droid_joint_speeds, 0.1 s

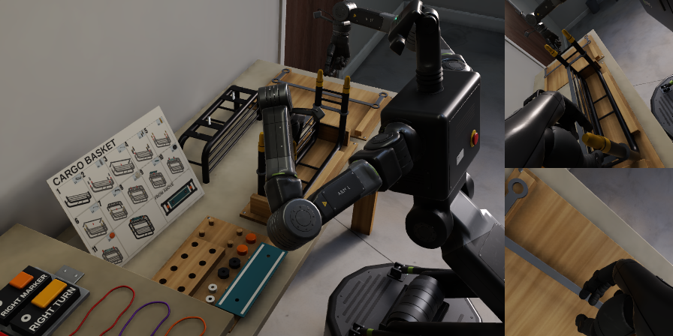R joints 99 57 -85 55 -79 93 -98, 575 -428 102, -9 77 -63, 7 -62 -78, 19, tips 15 30 124, 24 64 126, 6 64 125, -10 41 66, -21 39 59. L joints 74 79 -28 129 125 -86 -23, 324 245 253, 0 0 -100, -20 98 0, 17, tips 14 -25 124, 15 -69 126, 6 -43 70, -10 -40 62, -22 -39 56. Torso joints 152. Base. Camera -332 1403 1180, 45 -66 -60, -83 -56 0

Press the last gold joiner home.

[0.00, 0.00, 0.00, 0.00, 0.00, 0.00, 0.00, 0.80, 0.000, 0.000, 0.000, 0.000, 0.000, 0.000, 0.000, 0.000, 0.000, 0.000, 0.000, 0.000, 0.000, 0.000, 0.000, 0.40, -0.17, -0.09, -0.14, 0.09, -0.24, 0.19, 0.82, 0.000, 0.000, 0.000, 0.000, 0.000, 0.000, 0.000, 0.012, 0.005, 0.000, -0.001, 0.012, 0.004, 0.005, 0.016, 0.000, 0.000, 0.000, 0.00]
